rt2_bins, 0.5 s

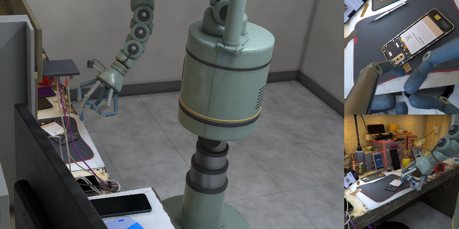R 393 284 61, 29 64 -71, -29 -65 -70, 9, tips 0 1 191, 15 -5 133, 9 13 133, -9 13 133, -15 -5 133. Camera -436 1773 1050, 28 -83 -49, -92 -38 11

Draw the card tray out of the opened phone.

0 120 111 160 128 129 129 243 128 128 128 128 128 128 128 128 128 128 128 128 128 128 128
